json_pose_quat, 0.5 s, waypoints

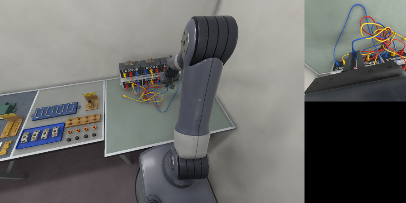R 535 -67 154, 25 3 -97, -11 99 0, 11. Base. Camera 12 138 753, 56 -12 -82, -20 -98 0
{"arm": {"position": [0.535, -0.067, 0.154], "rotation": [0.127, -0.054, 0.990, 0.006], "gripper": 0.011}, "base": [0.000, 0.000, 0.000]}

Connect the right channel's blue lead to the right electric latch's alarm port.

{"arm": {"position": [0.543, -0.074, 0.155], "rotation": [0.129, -0.050, 0.990, 0.006], "gripper": 0.000}}
